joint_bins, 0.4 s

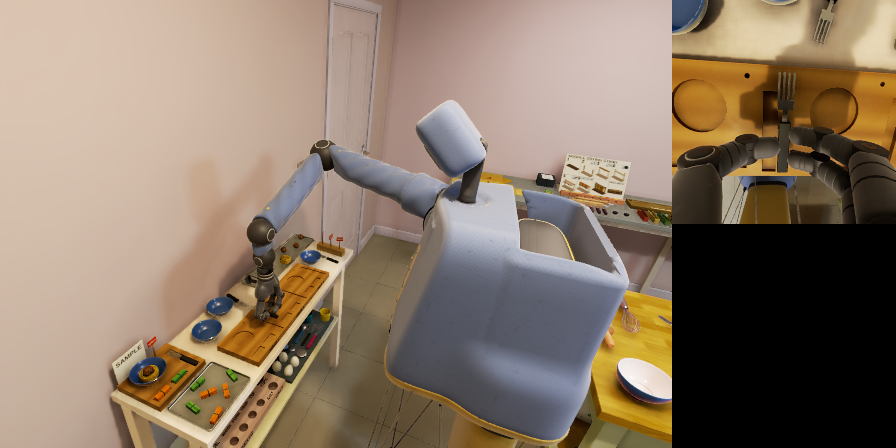R joints 97 26 -115 113 -70 -3 -92, 650 -82 55, 0 -6 -100, -4 -100 6, 9, tips 0 -16 158, 15 15 160, -15 15 160. Torso joints 779. Base. Camera 74 839 994, 30 -84 -46, -93 -36 5

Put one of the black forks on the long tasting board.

123 123 127 132 129 122 136 0 128 128 128 128 128 128 128 128 128 132 128 128 128
